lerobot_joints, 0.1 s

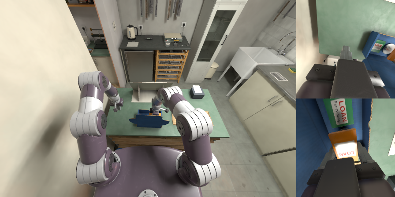R joints -17 45 45 64 0 25 -68, 465 -63 970, 1 0 -100, 100 -7 1, 69. L joints 7 45 17 92 1 22 -8, 496 244 1052, 7 0 -100, -1 -100 0, 0. Torso joints 923. Base. Head 0 52. Camera 20 1 1793, 62 0 -79, 0 -100 0
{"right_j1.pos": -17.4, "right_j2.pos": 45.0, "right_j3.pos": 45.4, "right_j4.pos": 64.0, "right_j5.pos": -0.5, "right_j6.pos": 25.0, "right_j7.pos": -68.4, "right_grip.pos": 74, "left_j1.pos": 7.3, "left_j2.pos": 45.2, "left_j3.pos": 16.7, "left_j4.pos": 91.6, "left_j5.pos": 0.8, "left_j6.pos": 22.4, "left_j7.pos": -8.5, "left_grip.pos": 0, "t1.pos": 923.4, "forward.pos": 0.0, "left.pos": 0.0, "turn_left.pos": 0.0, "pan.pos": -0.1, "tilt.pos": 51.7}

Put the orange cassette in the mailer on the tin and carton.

{"right_j1.pos": -19.5, "right_j2.pos": 49.0, "right_j3.pos": 44.2, "right_j4.pos": 61.0, "right_j5.pos": -0.5, "right_j6.pos": 25.3, "right_j7.pos": -66.2, "right_grip.pos": 65, "left_j1.pos": 7.4, "left_j2.pos": 45.3, "left_j3.pos": 16.7, "left_j4.pos": 91.5, "left_j5.pos": 0.9, "left_j6.pos": 22.4, "left_j7.pos": -8.6, "left_grip.pos": 0, "t1.pos": 923.2, "forward.pos": 0.0, "left.pos": 0.2, "turn_left.pos": 0.0, "pan.pos": 0.0, "tilt.pos": 51.7}
